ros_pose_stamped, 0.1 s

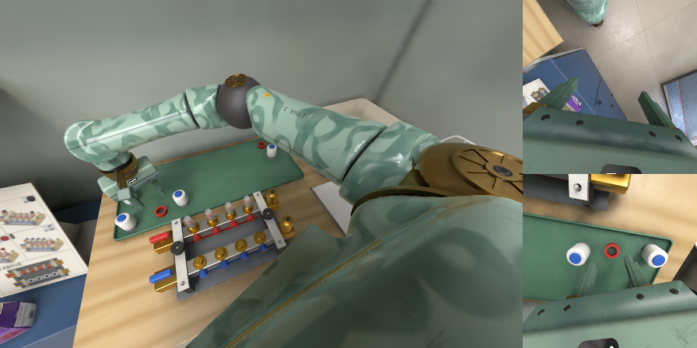R 518 0 980, -1 -3 -100, -5 100 -3, 50. L 204 463 1123, 0 1 -100, -50 87 0, 110. Base. Head -42 50. Camera 110 -51 1409, 48 -43 -77, -67 -74 0
right_pose: {position: {x: 0.5181, y: 0.0003, z: 0.9801}, orientation: {x: 0.026, y: -1.000, z: 0.013, w: 0.004}}
right_gripper: {position: 0.0498}
left_pose: {position: {x: 0.2044, y: 0.4631, z: 1.1227}, orientation: {x: -0.259, y: 0.966, z: 0.003, w: 0.003}}
left_gripper: {position: 0.1100}
base: {forward: 0.0000, left: 0.0000, turn_left: 0.000}
head: {pan: -0.732, tilt: 0.872}

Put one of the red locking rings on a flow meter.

right_pose: {position: {x: 0.5175, y: 0.0012, z: 0.9755}, orientation: {x: 0.026, y: -1.000, z: 0.011, w: 0.003}}
left_pose: {position: {x: 0.2044, y: 0.4630, z: 1.1227}, orientation: {x: -0.259, y: 0.966, z: 0.003, w: 0.003}}
base: {forward: 0.0000, left: -0.0001, turn_left: 0.000}
